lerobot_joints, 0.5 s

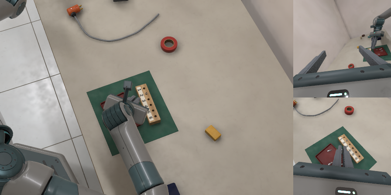R joints 66 50 -78 137 -133 67 53, 534 -103 69, 47 44 -77, 61 -79 -8, 6. L joints 41 31 13 93 -75 90 -58, 656 295 320, 33 -94 -7, -91 -30 -29, 128. Torso joints 645. Camera 168 -772 1514, 25 40 -88, 86 -51 1
{"right_j1.pos": 65.6, "right_j2.pos": 50.0, "right_j3.pos": -78.3, "right_j4.pos": 136.8, "right_j5.pos": -133.4, "right_j6.pos": 66.7, "right_j7.pos": 52.8, "right_grip.pos": 4, "left_j1.pos": 41.1, "left_j2.pos": 31.0, "left_j3.pos": 12.5, "left_j4.pos": 92.8, "left_j5.pos": -75.4, "left_j6.pos": 89.6, "left_j7.pos": -58.1, "left_grip.pos": 100, "t1.pos": 644.9}

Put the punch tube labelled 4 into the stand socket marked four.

{"right_j1.pos": 48.9, "right_j2.pos": 60.0, "right_j3.pos": -73.9, "right_j4.pos": 132.0, "right_j5.pos": -159.1, "right_j6.pos": 34.3, "right_j7.pos": 50.3, "right_grip.pos": 0, "left_j1.pos": 41.0, "left_j2.pos": 31.0, "left_j3.pos": 12.5, "left_j4.pos": 92.7, "left_j5.pos": -75.4, "left_j6.pos": 89.6, "left_j7.pos": -58.2, "left_grip.pos": 100, "t1.pos": 645.6}
